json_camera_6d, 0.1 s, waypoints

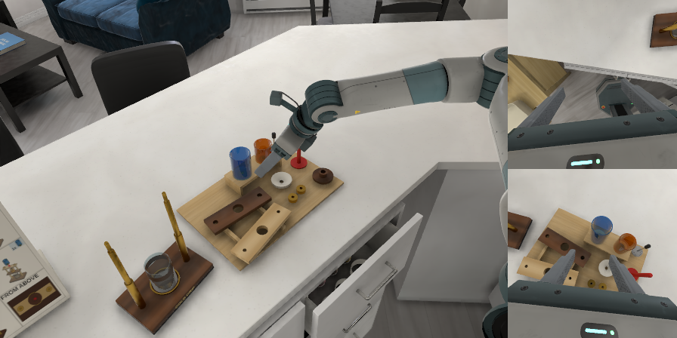R 38 -20 995, -41 45 80, 48 -63 60, 78. L -333 353 465, 7 71 70, 54 -62 58, 128. Base. Camera 829, -7 -71 -70
{"right": {"position": [0.038, -0.020, 0.995], "rotation": [-0.774, -0.631, -0.042, 0.483, -0.633, 0.605], "gripper": 0.078}, "left": {"position": [-0.333, 0.353, 0.465], "rotation": [-0.842, -0.333, 0.425, 0.535, -0.616, 0.577], "gripper": 0.128}, "base": [0.000, 0.000, 0.000]}

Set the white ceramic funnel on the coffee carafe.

{"right": {"position": [0.071, -0.014, 1.057], "rotation": [-0.772, -0.626, -0.113, 0.438, -0.652, 0.619], "gripper": 0.078}, "left": {"position": [-0.333, 0.353, 0.465], "rotation": [-0.842, -0.333, 0.424, 0.535, -0.617, 0.577], "gripper": 0.128}, "base": [0.000, 0.000, 0.000]}
